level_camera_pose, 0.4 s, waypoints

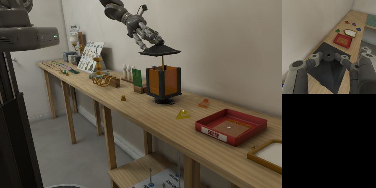R 73 70 1071, 72 57 -39, -47 0 -88, 31, tips 0 -30 175, 30 105 172, 0 25 178, -30 99 175. Base. Camera 382, -2 29 96, 100 6 0
R518518518572557461453500412031t500500500i500500500m500500500r500500500 B500500500

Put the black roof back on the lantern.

R523518527573557462453500412017t500524491i500504497m500465484
